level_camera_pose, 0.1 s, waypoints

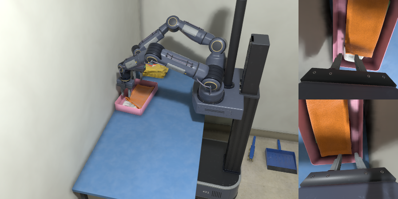R -118 1067 1679, -2 100 -3, -94 -1 35, 40. L -191 1054 1461, -5 100 5, 93 6 -35, 40. Base. Camera 1159, -2 60 80, 100 3 0
R470767670498600497406499535040 L452764615495600505593506465040 B500500500

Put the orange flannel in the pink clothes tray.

R473759670499600497406500535040 L454760615495600505593506465040
